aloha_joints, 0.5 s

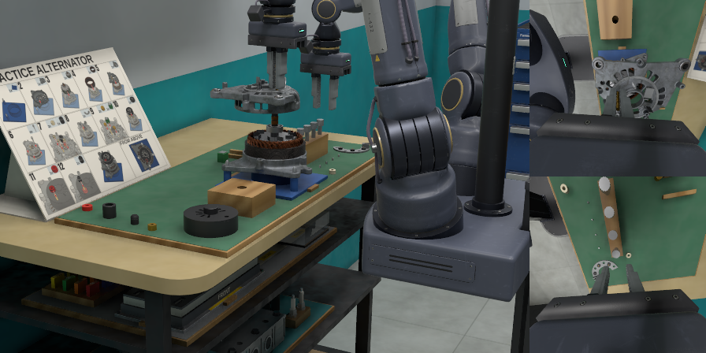R joints 39 22 47 101 -38 71 -66, 434 -278 129, 0 0 -100, 100 -6 0, 30. L joints -57 26 -28 89 -6 79 115, 404 33 232, 0 1 -100, 99 -12 -1, 5. Torso joints 498. Base. Camera -387 1596 547, 44 -85 -28, -89 -46 1
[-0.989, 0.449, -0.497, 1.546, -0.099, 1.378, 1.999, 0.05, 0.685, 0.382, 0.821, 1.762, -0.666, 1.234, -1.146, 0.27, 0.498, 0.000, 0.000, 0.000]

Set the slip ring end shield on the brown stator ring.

[-1.029, 0.484, -0.502, 1.668, -0.072, 1.231, 2.165, 0.00, 0.686, 0.382, 0.821, 1.763, -0.667, 1.233, -1.146, 0.27, 0.498, 0.000, 0.000, 0.000]
